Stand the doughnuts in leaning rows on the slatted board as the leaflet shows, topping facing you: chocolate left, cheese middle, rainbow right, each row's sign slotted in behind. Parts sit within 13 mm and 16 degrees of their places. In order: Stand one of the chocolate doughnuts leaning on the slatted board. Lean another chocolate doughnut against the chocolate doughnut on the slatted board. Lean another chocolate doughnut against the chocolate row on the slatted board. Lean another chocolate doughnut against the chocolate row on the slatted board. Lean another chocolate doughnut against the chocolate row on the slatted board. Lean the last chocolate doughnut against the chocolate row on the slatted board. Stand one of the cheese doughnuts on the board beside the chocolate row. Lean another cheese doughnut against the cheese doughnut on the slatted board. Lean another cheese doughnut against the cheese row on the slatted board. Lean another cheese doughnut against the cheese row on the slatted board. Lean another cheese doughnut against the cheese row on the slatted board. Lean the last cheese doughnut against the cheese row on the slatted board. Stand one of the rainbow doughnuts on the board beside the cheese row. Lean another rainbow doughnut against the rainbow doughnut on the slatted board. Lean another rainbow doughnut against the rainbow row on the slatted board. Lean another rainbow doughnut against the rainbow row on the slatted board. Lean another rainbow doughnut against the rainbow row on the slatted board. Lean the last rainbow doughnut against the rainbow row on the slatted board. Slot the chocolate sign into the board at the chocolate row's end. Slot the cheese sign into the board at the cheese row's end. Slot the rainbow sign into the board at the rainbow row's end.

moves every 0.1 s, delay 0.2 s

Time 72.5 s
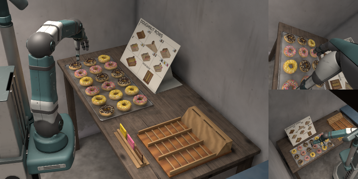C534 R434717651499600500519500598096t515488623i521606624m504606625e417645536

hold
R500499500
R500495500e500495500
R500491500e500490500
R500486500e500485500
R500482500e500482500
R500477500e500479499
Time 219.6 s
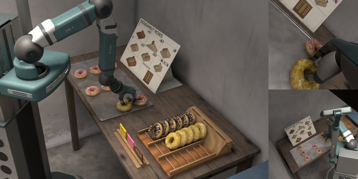C534 R495771614505600502590495544016t515525624i515568626m507544574e467632596

Rt500502500i500496499
Rt501506499i501494498m500500497
R500493499t501507498
R500481498500501500500t501509498i501493498m500500497
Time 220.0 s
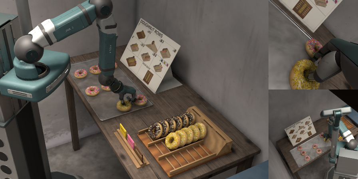C534 R495771614505600502590495544015t515525625i515566625m507544573e467632596

R504470493502504500500t500508498m500500497
R508464484504509499500m500500497
R512467476506513499500m500500497
R515477470508516498500
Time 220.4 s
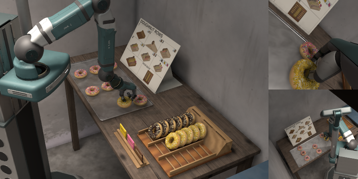C534 R498758610506600506593492536013t515527624i515566625m507544568e464622592

R516486468509517498500i501493499m500500497
R516491467509517497500
R517492467509517497500
R516493466509517497500
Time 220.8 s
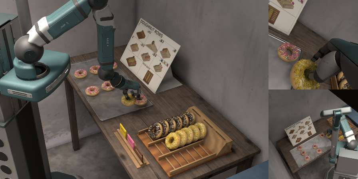C534 R504752598512598516598486511013t515527624i516565625m507544565e465617582

R516493466509517497500
R516494465509517496500
R517494465509517496500
R517494464509516495500
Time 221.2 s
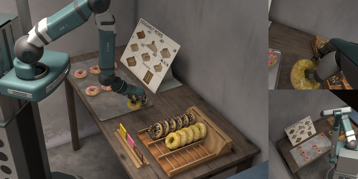C534 R511749585522594526597482485013t515527624i516565625m507544565e467618573

R517494464509516495500t501506499i500495499
R517494464510516495500t501505499
R517493463510516494500i500496499m500500501
R517493463510516494500t501504499
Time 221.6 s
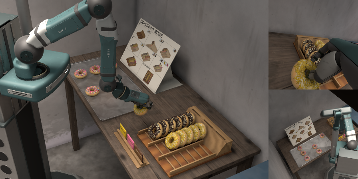C534 R518747573533589531591480463013t515527624i515565626m507544565e469619564

R517494462510515493500m500500502
R518494462510515493500
R518495462510515493500
R518496461510514492500
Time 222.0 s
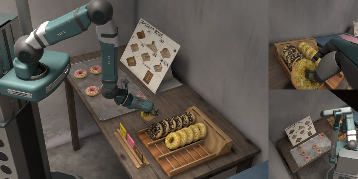C534 R526744558548580535578479441013t515527624i515565625m507544567e470622555

R518501461510514492500
R518507461510513492500
R517515463510512491500
R516523465509511491500t502506499i501495499
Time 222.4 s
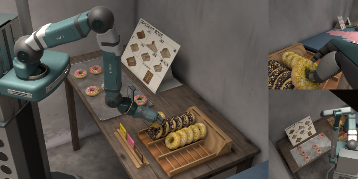C534 R535744541565567535561482423013t515527624i515565625m507544567e472627546

R513527470508509493500i501494499
R509525478506507495500t502507499m499500499
R504517487503504497500m500501498
R501508493t501506499
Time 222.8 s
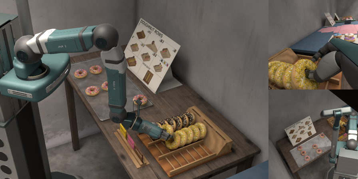C534 R541753532574558534550485415012t516527624i515565626m507544567e476642540

Rt500504499i500495499
Ri500496499m500500501
Rm499499502
R500503500
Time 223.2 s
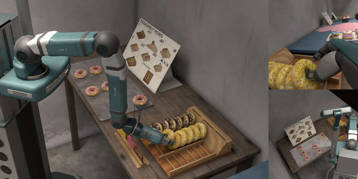C534 R541755530575557533549485414013t515527624i515565626m507545565e476645539

R499508499
R499513499
R499515498
R499515498
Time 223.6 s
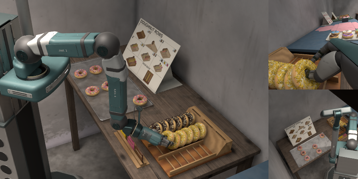C534 R541758530575557533549485414012t515527624i515565626m506544567e477648538

R498513498
R499509499501500500500
R499504500
hold
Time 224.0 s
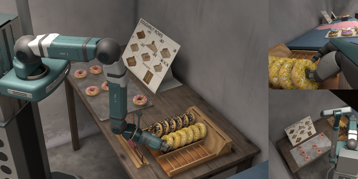C534 R540764529576557533548485414012t515527624i515565626m506544567e478653538

R500500500500500501500
R500500499
R500500499500500500500
hold
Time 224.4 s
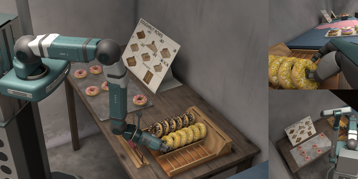C534 R540764529575557533548486414012t515527624i515565626m506544567e478653538

Rt501503499i501497499m500500501
Rt500501500i500499500
Rt500499500i500501500m500500499
Rt500497500i500503500m500500499
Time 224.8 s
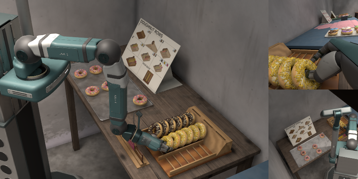C534 R540764529575557533548486413013t515527624i515565626m506544567e478653538

Rt500495500i500505500
hold
Rt500498500i500504500m500500502
hold
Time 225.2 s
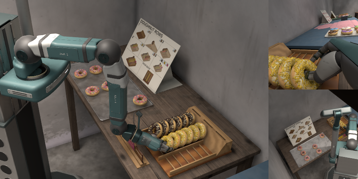C534 R540764529575557533548486413020t515522624i515571626m506544567e478653538

R498499500m500500501
R492494497500501500500m500500503
R485486494500502500500m500500504
R480475500498500501500i500499500m500500505
R477468510496497503500m500500502
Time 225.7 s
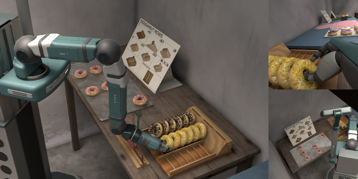C534 R538762528576557532547486413021t515522624i515572626m506543569e477650537

R476472527494493506500m500500502
R477481540492489508500
R478491547491486509500
R478497549491485509500
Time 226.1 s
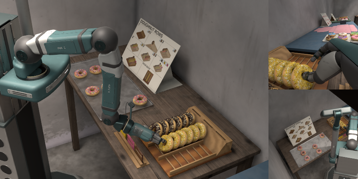C534 R527751537568565533555483419020t515522624i515572626m506543573e474636541

R479499548491484508500
R480500547491484507500
R480500546491484507500
R480501545491483507500
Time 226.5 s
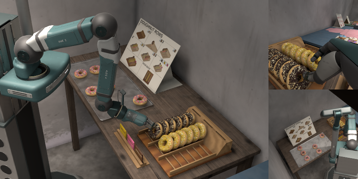C534 R519750553555576536571480433020t515522624i515572626m506543574e474630552

R480500544491483506500
R479500543492483505500
R478500542492483505500
R478500541492483505500
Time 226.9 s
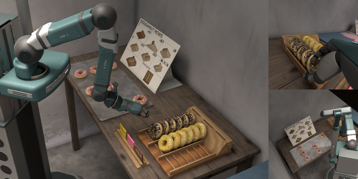C534 R508751573537586536588480457020t515522624i515572626m506543574e473625564

R477501540492483504500
R477500539492483504500
R477500538492483504500
R477500537492483503500
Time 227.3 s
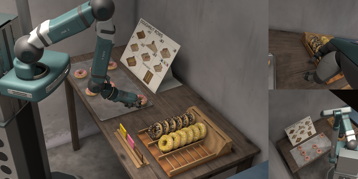C534 R498751588523592532597482482020t515522624i515572626m506543574e469622575

R476501536492482502500
R476501535492482502500
R475500535493482503500
R475500534493483502500
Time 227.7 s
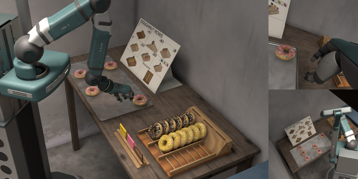C534 R489752602513596525598485509020t515522624i515572626m506543574e465619587

R475500534493482502500
R475501533493482501500
R475500533493482501500
R474500532494482501500
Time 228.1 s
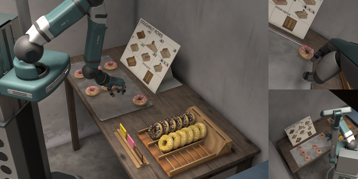C534 R480752614506598518594489532020t515522624i515572626m506543574e458616597

R474500532494482501500
R478501526495485500500
R487500515497491500500
R495500506
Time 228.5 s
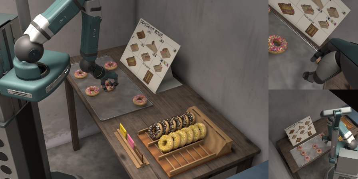C534 R469752626502600509583493556020t515522624i515572626m506543574e450614605

hold
hold
hold
hold
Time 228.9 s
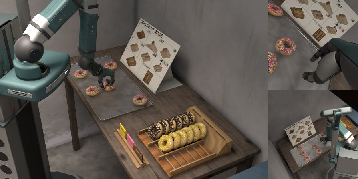C534 R467752628501600508580494560020t515522624i515572626m506543574e449614606

R498500507499497500500
R495500516498493500500
R490500525496489500500
R485500530495486500500
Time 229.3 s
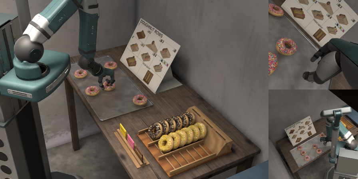C534 R466752631501600506577495563020t515522624i515572626m506543574e447613608

R480500531495484499500
R476500530495483499500
R473500526495484499500
R471501522495484499500
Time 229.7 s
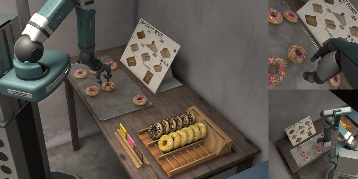C534 R460753641501600500564499577020t515522624i515572626m506543574e440612614

R474501516496487499500
R479500510497490500500
R487500505498495500500
R494500502
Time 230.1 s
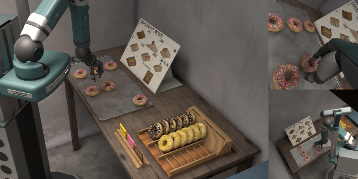C534 R450753649504600493547504588020t515522624i515572626m506543574e433611618

hold
R499500501500500500500
hold
hold
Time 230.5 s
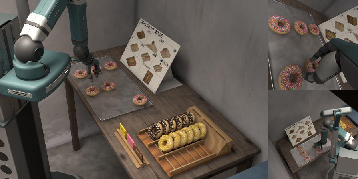C534 R448753650504600492544505590020t515522624i515572626m506543574e432611618

R500511499
R500523499
R500532500
R500534501
